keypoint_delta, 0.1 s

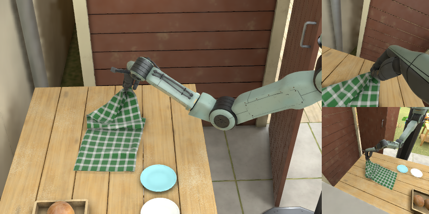R -144 1099 1531, -30 94 17, 10 -15 98, 0, tips 19 49 149, 28 60 150, 5 61 151, -16 59 146. Camera 1225, 0 62 78, 100 0 0

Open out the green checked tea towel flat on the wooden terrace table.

R516511543497499509497497508t502510497i500495498m500496498r500500500
